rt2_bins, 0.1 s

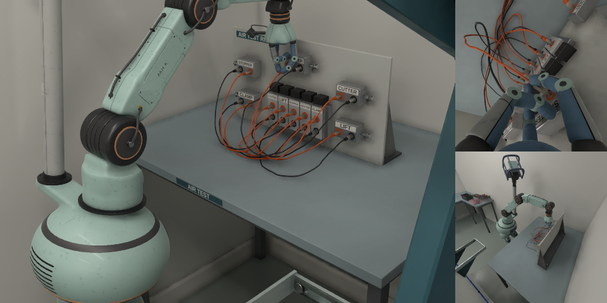R 595 44 250, 3 0 -100, 100 3 3, 14, tips 0 28 100, 9 0 142, -8 0 142. Base. Camera -644 -1115 778, 59 68 -43, 74 -67 -4

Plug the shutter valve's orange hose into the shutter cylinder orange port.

0 129 129 129 128 122 128 255 128 128 128 128 128 128 128 128 128 128 128 128
